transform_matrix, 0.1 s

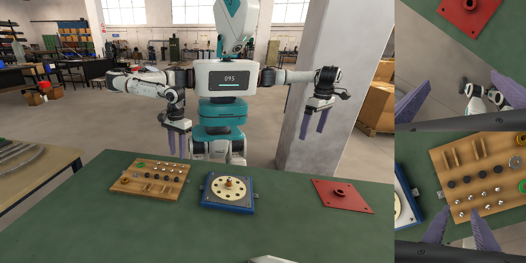R 366 -267 102, 0 0 -100, -70 -71 0, 44. L 360 340 167, 0 0 -100, 43 -91 0, 128. Base. Camera 1061 -263 539, -90 10 -43, 11 99 1
right matrix: 0.713 -0.702 0.003 0.366 -0.702 -0.713 0.001 -0.267 0.001 -0.003 -1.000 0.102; gripper: 0.044
left matrix: 0.905 0.425 -0.001 0.360 0.425 -0.905 0.004 0.340 0.001 -0.003 -1.000 0.167; gripper: 0.128
base: 0.000 0.000 0.000

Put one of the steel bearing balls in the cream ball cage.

right matrix: 0.707 -0.707 0.002 0.366 -0.707 -0.707 0.000 -0.267 0.001 -0.002 -1.000 0.102
left matrix: 0.905 0.425 -0.002 0.360 0.425 -0.905 0.005 0.340 0.000 -0.005 -1.000 0.167
base: 0.000 0.000 -0.001
